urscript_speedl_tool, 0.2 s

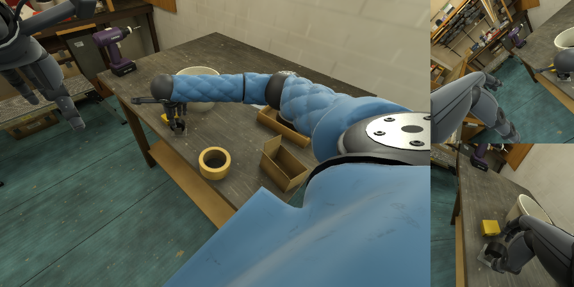R -148 476 538, 0 100 0, 0 0 100, 49, tips 17 14 123, 27 80 125, 6 80 124, -16 80 121. L -257 206 264, 0 100 0, 69 0 -72, 96, tips 17 13 122, 29 -106 123, 6 -107 125, -18 -107 121. Camera 552, 0 75 66, 100 0 0

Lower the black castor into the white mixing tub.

speedl(in_tool([-0.001, 0.001, 0.062, 0.00, 0.00, 0.00]), a=5) # right
rq_move(133) # right
set_thumb([0.003, 0.010, -0.002]) # right
set_index([0.000, 0.000, 0.000]) # right
set_middle([0.000, 0.005, 0.003]) # right
set_ring([0.000, -0.005, 0.000]) # right
speedl(in_tool([0.000, 0.000, 0.000, 0.00, 0.00, 0.00]), a=5) # left
rq_move(0) # left
set_thumb([0.000, 0.000, 0.000]) # left
set_index([0.000, 0.000, 0.000]) # left
set_middle([0.000, 0.000, 0.000]) # left
set_ring([0.000, 0.000, 0.000]) # left
